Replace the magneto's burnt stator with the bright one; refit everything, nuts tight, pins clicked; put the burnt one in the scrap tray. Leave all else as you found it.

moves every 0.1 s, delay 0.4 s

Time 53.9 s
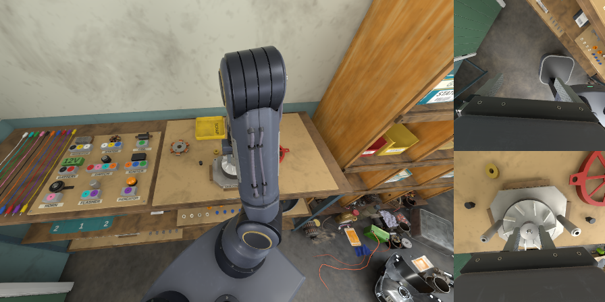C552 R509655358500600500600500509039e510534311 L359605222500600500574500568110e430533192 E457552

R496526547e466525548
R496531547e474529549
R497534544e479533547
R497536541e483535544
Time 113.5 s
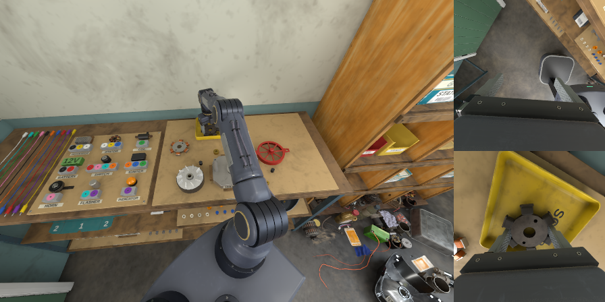C552 R476678428500600500582500557085e502589360 L359605221500600500574500568110e431533191 E457552

R489465490500505500500
R479466482500509500500
R468479473500512500500
R462495468500514500500
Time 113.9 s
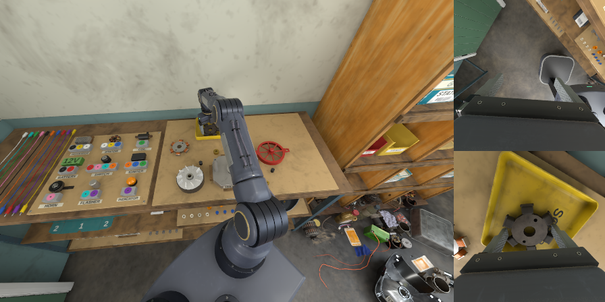C552 R476675428500600500582500557093e502588359 L359605221500600500574500568110e431533191 E457552

R458503466500515500500
R458505466500516500500
R459506466500516500500
R460506466500516500500
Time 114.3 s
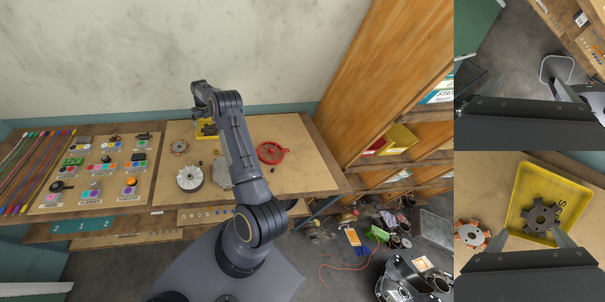C552 R465664420500600500589500546093e496576353 L359605222500600500574500568110e431533192 E457552

R463505469500515501500
R467504472500515501500
R474503478500512500500
R480503482500509500500
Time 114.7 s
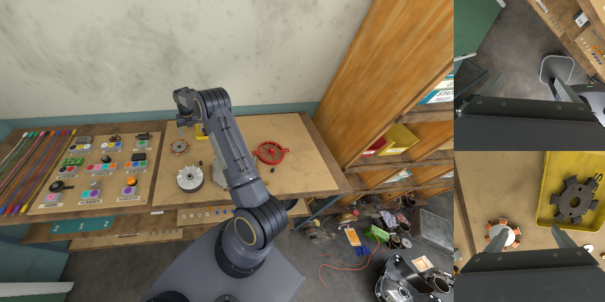C552 R450666408500600500596500527093e489573348 L359605222500600500574500568110e431533192 E457552

R490501491500505500500
R498499497
hold
hold
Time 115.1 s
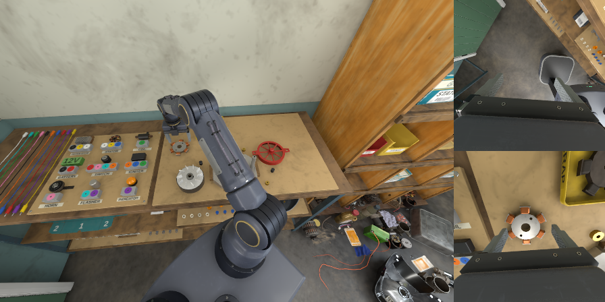C552 R436668397500600500600500507093e480572343 L359605222500600500574500568110e431533192 E457552

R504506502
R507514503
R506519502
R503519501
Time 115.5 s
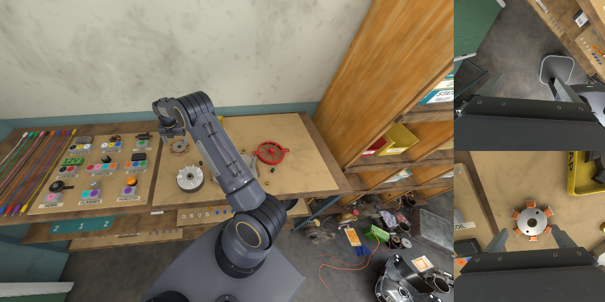C552 R433668394500600500600500502093e478572341 L359605221500600500574500568110e431533192 E457552

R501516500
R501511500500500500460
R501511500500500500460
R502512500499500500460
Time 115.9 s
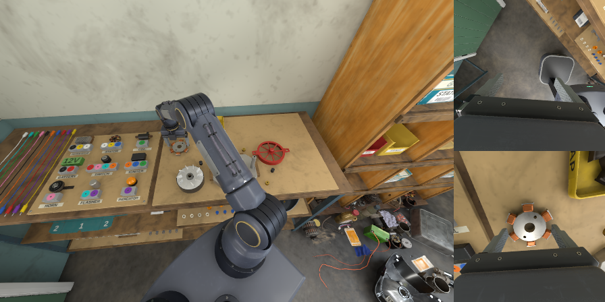C552 R435674395500600500600500502093e478575343 L359605221500600500574500568110e431533192 E457552

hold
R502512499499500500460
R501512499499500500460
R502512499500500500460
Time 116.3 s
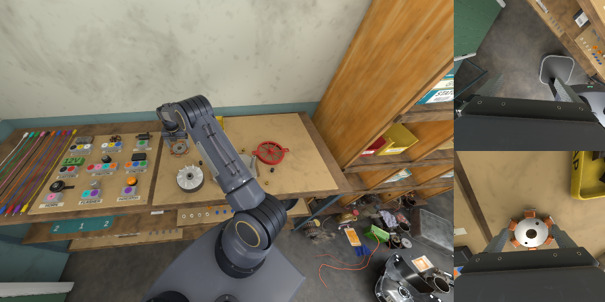C552 R435676396500600501600500502093e477577345 L359605222500600500574500568110e430533193 E457552

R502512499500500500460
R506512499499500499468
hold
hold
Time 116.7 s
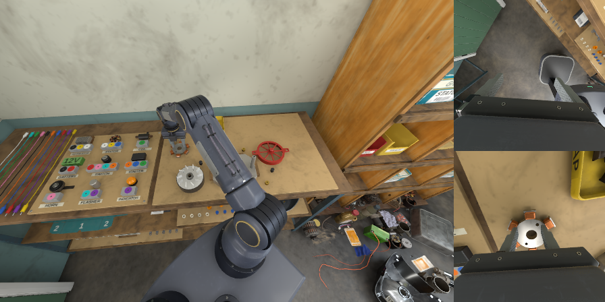C552 R434676396499600501600501502032e477577344 L359605222500600500574500568110e430533193 E457552

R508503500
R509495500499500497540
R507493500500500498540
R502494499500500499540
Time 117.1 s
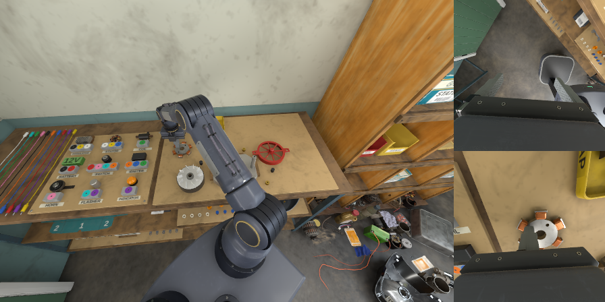C552 R433676396498600501600502502000e478577345 L359605222500600500574500568110e431533193 E457552

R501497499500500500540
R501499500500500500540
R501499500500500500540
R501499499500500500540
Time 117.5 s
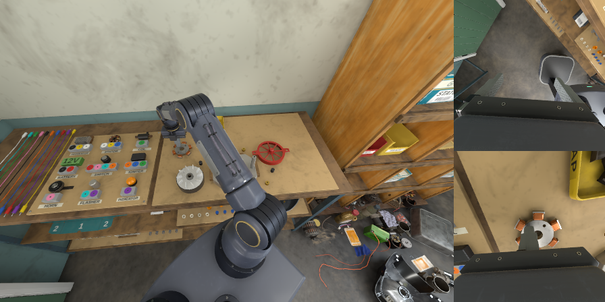C552 R435674395500600500600500502000e478575343 L359604222500600500574500568110e431533192 E457552

R501499499500500500540
R501499499500500500536
hold
hold
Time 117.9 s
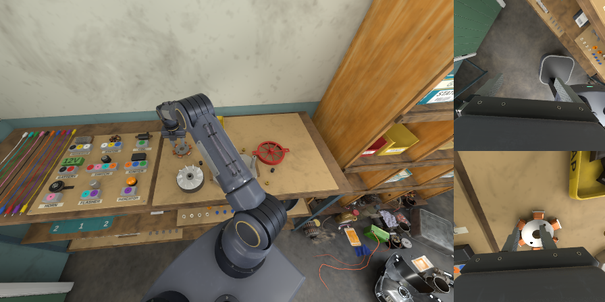C552 R435674396500600500600500502049e479575343 L359605221500600500574500568110e431533192 E457552

R501500500
hold
hold
hold
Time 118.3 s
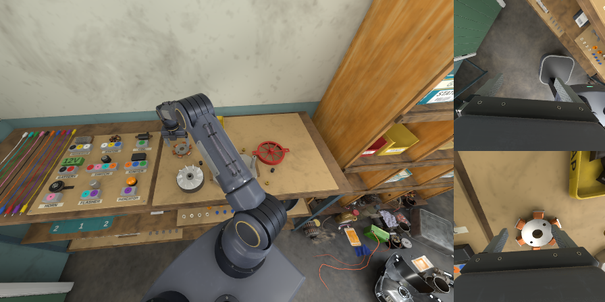C552 R435674395500600500600500502093e479575343 L359605221500600500574500568110e431533192 E457552

R501494499
R501488499
R501485500
R501487500
R501492499
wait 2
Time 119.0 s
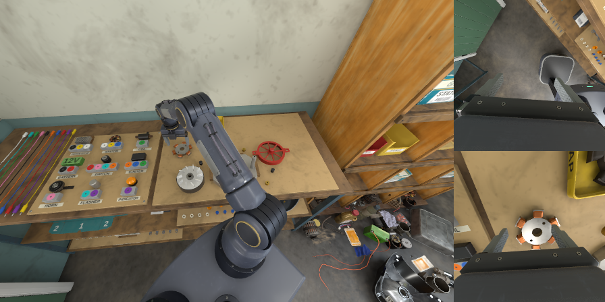C552 R435670396500600500600500502093e479573343 L359605222500600500574500568110e431533192 E457552

R501499500
R501499499
R505499496500503500500
R509500492500505500500
R512500490500506500500
R512500490500506500500
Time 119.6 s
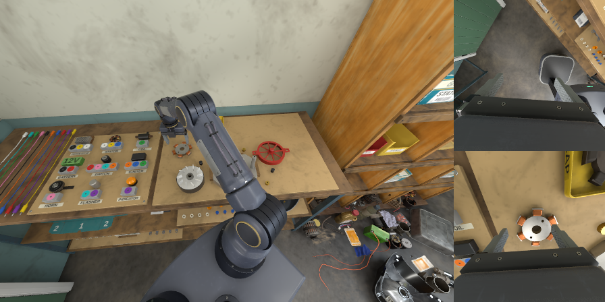C552 R435668395500600500600500502093e480572342 L359605222500600500574500568110e431533192 E457552

R507499494
R503499497
hold
hold
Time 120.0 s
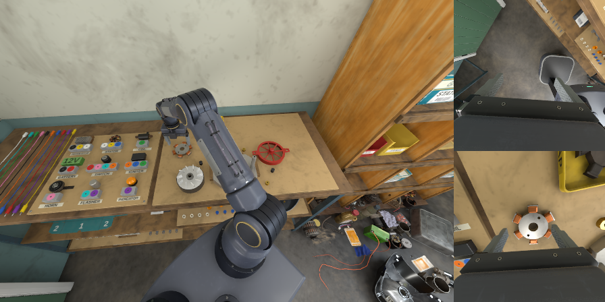C552 R439669393500600500600500496093e481568340 L359605221500600500574500568110e431533192 E457552

R501511500
R501522500
R501526500
R500520500500500501460
R501512499500500501460
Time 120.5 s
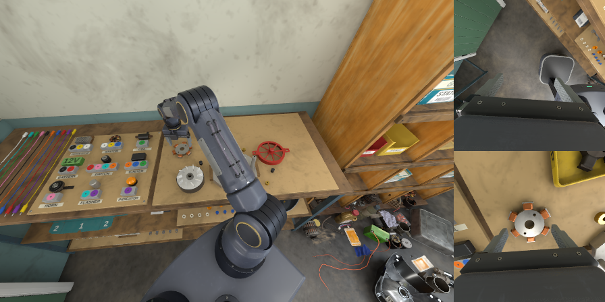C552 R440668391500600500600500493093e482567340 L359605222500600500574500568110e431533192 E457552

R501504499501500500460
hold
R500499499500500500500
R500500500500500501460
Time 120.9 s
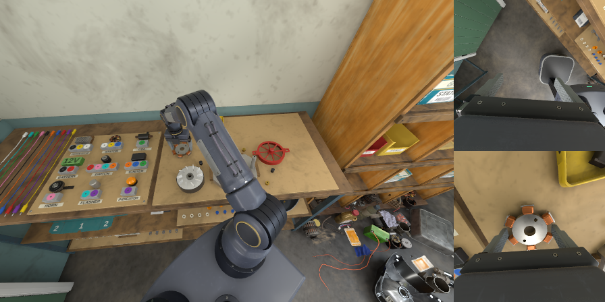C552 R440677392500600500600500493093e480572342 L359605222500600500574500568110e431533192 E457552

R500500500500500500460
R500500500500500500460
hold
hold
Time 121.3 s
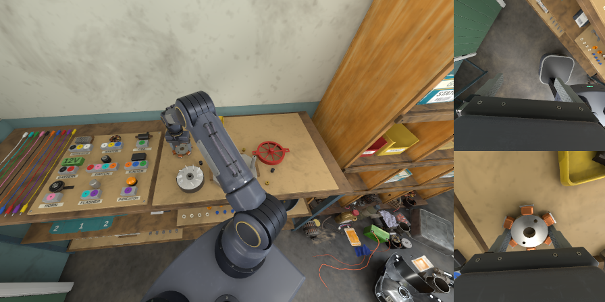C552 R440679392500600500600500493078e479573342 L359605222500600500574500568110e431533192 E457552

hold
hold
R501487499500497501500
R503473498500495501500
R511458495501493500500
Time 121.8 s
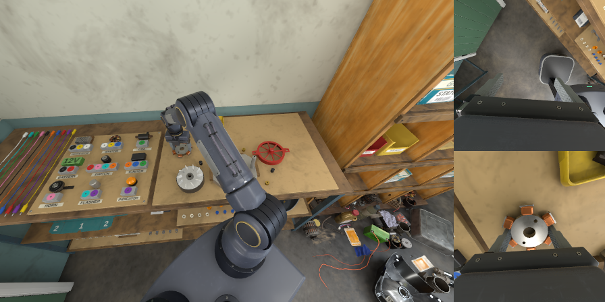C552 R440679392500600500600500493078e479573343 L359605222500600500574500568110e431533192 E457552

R522455489500492500500
R534458484500491500500
R542469479500491500500
R547475477500490500500
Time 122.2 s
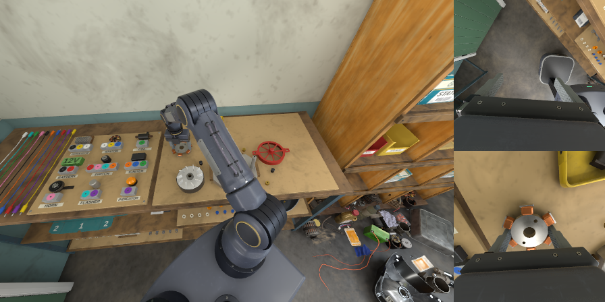C552 R440672391500600500600500498078e483567340 L359605221500600500574500568110e431533191 E457552

R547477477499490500500
R549477477500491499500
R549478477500491499500
R549478476500491500500
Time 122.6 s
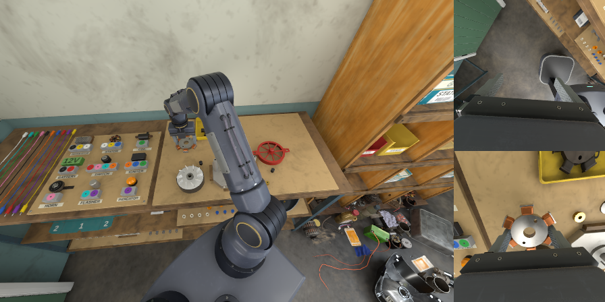C552 R452659385500600501600500509078e493554335 L359605221500600500574500568110e431533192 E457552

R549478477500491500500
R548478477500491500500
R548478477499491500500
R549478476499491500500
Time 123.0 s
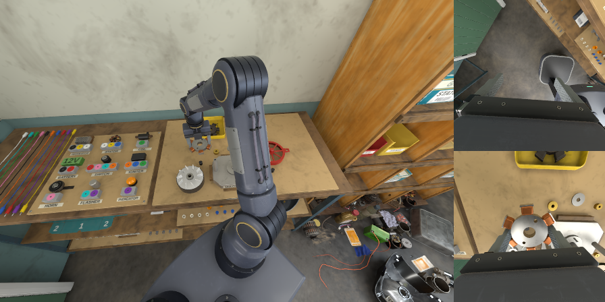C552 R471650376500600501597500522078e509543327 L359605222500600500574500568110e431533192 E457552

R547483477500491499500
R542501480500491499500
R534522484500491499500
R520538490500490500500
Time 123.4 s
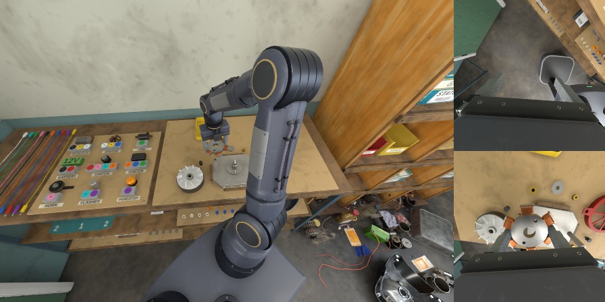C552 R493641365499600500593501537078e531534312 L359605222500600500574500568110e430533192 E457552

R508542496500491500500
R501537499500493500500
R501529500500494500500
R501515499500496500500
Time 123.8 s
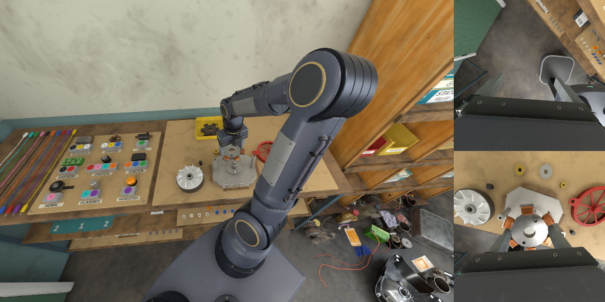C552 R507642359500600500588500547078e538533307 L359605222500600500574500568110e430533192 E457552

hold
hold
hold
hold
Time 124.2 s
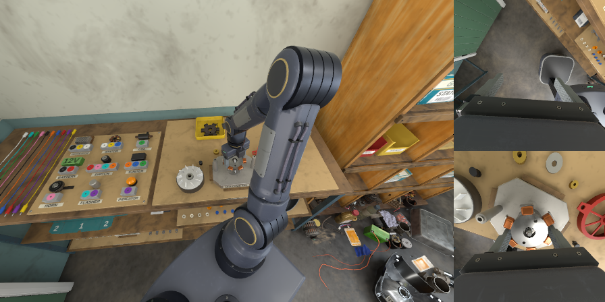C552 R509659358500600500582500557078e531536317 L359605222500600500574500568110e430533192 E457552

R500499500
R500500499
R500503499
R501506499
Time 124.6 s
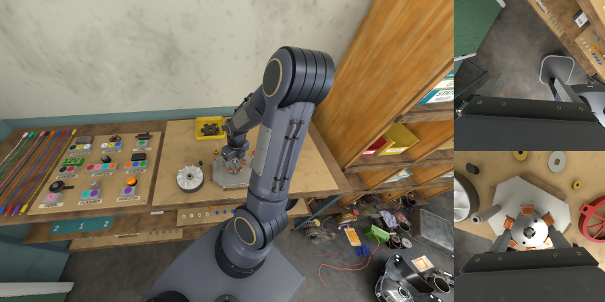C552 R509660358500600500582500558078e530537318 L359605222500600500574500568110e430533192 E457552

R501507499
R501505499
R501502499
hold
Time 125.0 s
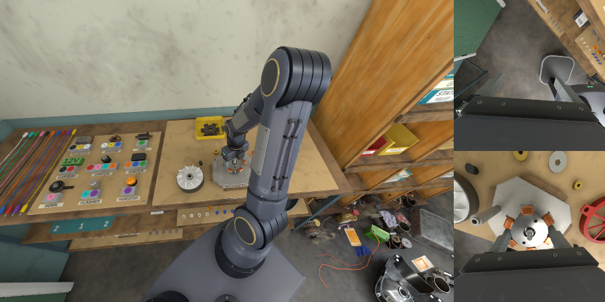C552 R509662358500600500582500558078e529537320 L359605222500600500574500568110e430533192 E457552

hold
hold
R500505499
R500511499
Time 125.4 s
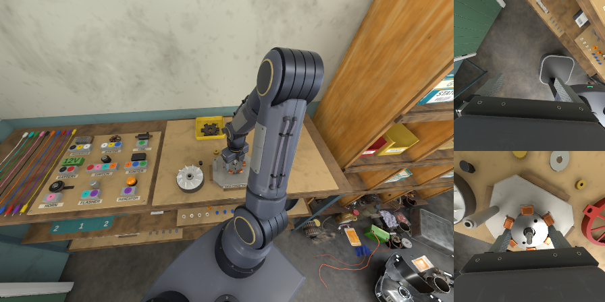C552 R509664358500600500582500558078e528538321 L359605222500600500574500568110e430533192 E457552

R500514499
R501511499
R501505499
R500502499
hold
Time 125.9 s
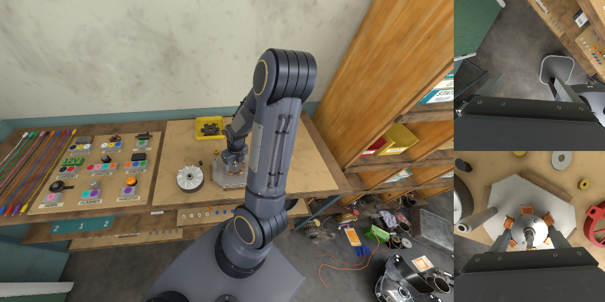C552 R509667358500600500582500558078e526539323 L359605222500600500574500568110e430533192 E457552

hold
R501501499500500500512
hold
hold
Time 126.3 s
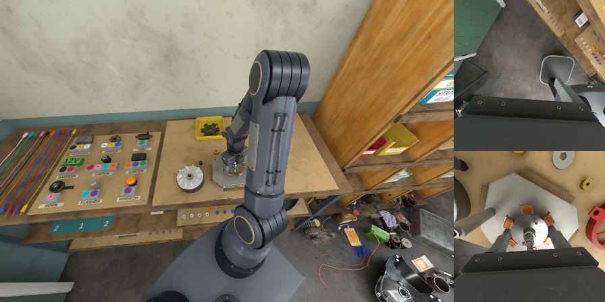C552 R509669358500600500582500558078e525541326 L359605222500600500574500568110e430533192 E457552

hold
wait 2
R501497499
R500485499
R500470499
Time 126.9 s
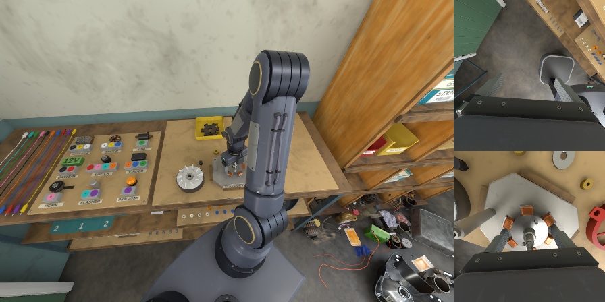C552 R509669358500600500582500558090e525541326 L359605222500600500574500568110e430533192 E457552

R501456500
R502446499500501500500
R504443498500504500500
R509446496500507500460
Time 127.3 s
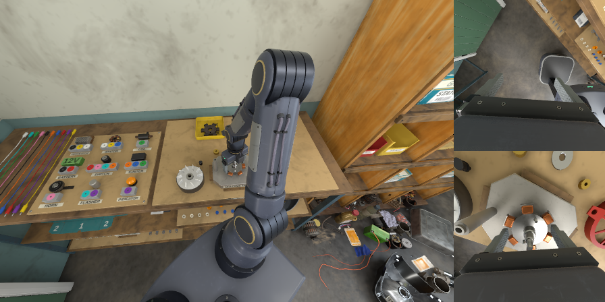C552 R509666357500600500582500558090e526540324 L359605222500600500574500568110e430533192 E457552

R525472490500510500460
R539502484499512500460
R546525481499514500500
R545534481500514500500
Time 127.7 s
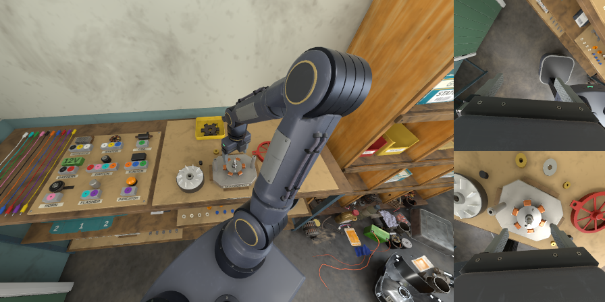C552 R510642357500600501584500554090e541533304 L359605222500600500574500568110e430533192 E457552

R544536481500514500460
R543536482500514499466
R541535483500514499500
R536533485500513500500
